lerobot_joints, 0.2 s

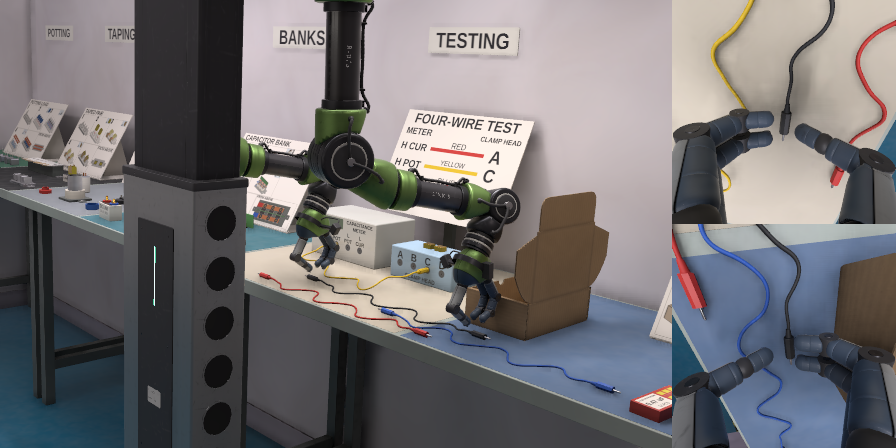R joints 24 -7 87 -15 -112 -23, 327 -355 29, 9 -3 -100, 100 -2 9, 20, tips 0 -19 130, 12 18 130, -12 18 131. L joints -15 -8 88 10 -112 16, 344 134 28, 12 -1 -99, -99 0 -12, 20, tips 0 19 130, 12 -18 130, -12 -18 131. Torso joints 838. Base. Camera -957 -1302 528, 68 71 -19, 73 -68 5
{"right_j1.pos": 23.5, "right_j2.pos": -6.8, "right_j3.pos": 87.0, "right_j4.pos": -14.8, "right_j5.pos": -112.0, "right_j6.pos": -23.4, "right_grip.pos": 16, "right_thumb_x.pos": 0.0, "right_thumb_y.pos": -19.3, "right_thumb_z.pos": 129.7, "right_index_x.pos": 11.5, "right_index_y.pos": 18.3, "right_index_z.pos": 130.4, "right_middle_x.pos": -11.5, "right_middle_y.pos": 18.1, "right_middle_z.pos": 130.5, "left_j1.pos": -15.2, "left_j2.pos": -7.7, "left_j3.pos": 88.0, "left_j4.pos": 9.6, "left_j5.pos": -112.3, "left_j6.pos": 16.0, "left_grip.pos": 16, "left_thumb_x.pos": 0.0, "left_thumb_y.pos": 19.2, "left_thumb_z.pos": 129.6, "left_index_x.pos": 11.5, "left_index_y.pos": -18.2, "left_index_z.pos": 130.2, "left_middle_x.pos": -11.5, "left_middle_y.pos": -18.2, "left_middle_z.pos": 130.6, "t1.pos": 838.0, "forward.pos": 0.0, "left.pos": 0.0, "turn_left.pos": 0.0}

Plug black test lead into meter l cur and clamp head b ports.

{"right_j1.pos": 24.5, "right_j2.pos": -5.6, "right_j3.pos": 83.8, "right_j4.pos": -14.2, "right_j5.pos": -109.2, "right_j6.pos": -23.8, "right_grip.pos": 16, "right_thumb_x.pos": 0.0, "right_thumb_y.pos": -19.1, "right_thumb_z.pos": 129.7, "right_index_x.pos": 11.5, "right_index_y.pos": 18.2, "right_index_z.pos": 130.3, "right_middle_x.pos": -11.5, "right_middle_y.pos": 18.2, "right_middle_z.pos": 130.4, "left_j1.pos": -15.1, "left_j2.pos": -5.0, "left_j3.pos": 82.6, "left_j4.pos": 9.0, "left_j5.pos": -112.5, "left_j6.pos": 14.9, "left_grip.pos": 16, "left_thumb_x.pos": 0.0, "left_thumb_y.pos": 19.5, "left_thumb_z.pos": 129.3, "left_index_x.pos": 11.5, "left_index_y.pos": -18.0, "left_index_z.pos": 130.1, "left_middle_x.pos": -11.5, "left_middle_y.pos": -18.1, "left_middle_z.pos": 130.5, "t1.pos": 838.0, "forward.pos": -0.1, "left.pos": 0.0, "turn_left.pos": 0.0}
